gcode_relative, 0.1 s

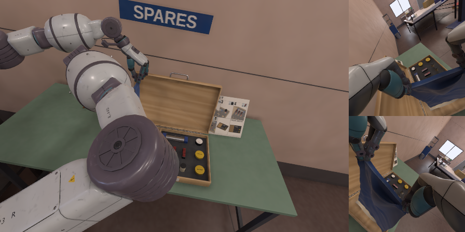R 685 -139 432, 1 0 -100, 59 -81 0, 0, tips 20 47 153, 30 59 154, 8 58 153. L 873 -52 471, -1 1 -100, -46 89 1, 0, tips 21 -52 153, 30 -63 155, 5 -58 153. Base. Camera 296 -562 928, 67 31 -67, 52 -84 13

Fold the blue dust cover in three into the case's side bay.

T1 G91 G1 X0.6 Y1.0 Z-9.0 A-0.2 B0.6 C0.5 S0.4
T2 G91 G1 X-0.6 Y3.9 Z-8.3 A-0.2 B-0.4 C0.5 S0.0
